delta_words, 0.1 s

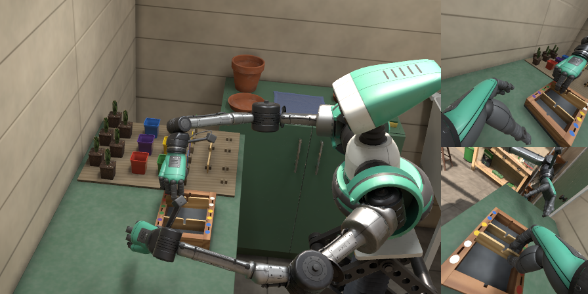R -49 1028 1358, 5 99 -9, -10 -8 -99, 1, tips 15 37 124, 24 52 126, 7 53 125, -10 43 56, -22 42 51. L -92 981 1133, 28 72 64, 91 0 -40, 96, tips 15 12 123, 21 -106 124, 4 -106 125, -13 -107 122, -28 -104 102. Base. Camera 1964, 4 52 85, 100 -7 0

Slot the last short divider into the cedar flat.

R right 0 ccw 1 tipleft 1 close 1t500511496i498495498m499496498r500500500l501499501 L right 0 B500500500
